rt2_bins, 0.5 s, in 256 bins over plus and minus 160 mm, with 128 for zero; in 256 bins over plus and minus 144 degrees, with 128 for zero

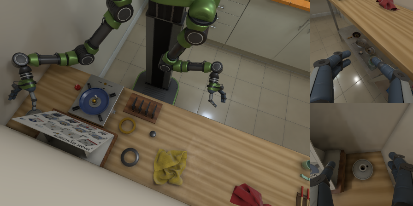R 709 -576 186, 78 -12 -61, -9 -99 9, 126, tips 0 -72 146, 12 71 146, -12 71 146. L 240 516 42, 53 63 -57, 76 -65 0, 50, tips 0 34 145, 12 -33 147, -12 -33 147. Base. Camera 869 221 1190, -38 -9 -92, -33 94 4

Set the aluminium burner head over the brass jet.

0 134 121 60 128 126 130 0 128 128 128 128 128 128 128 128 128 128 128 128 128 128 128 154 128 128 128 128 128 128 128 128 128 128 128 128
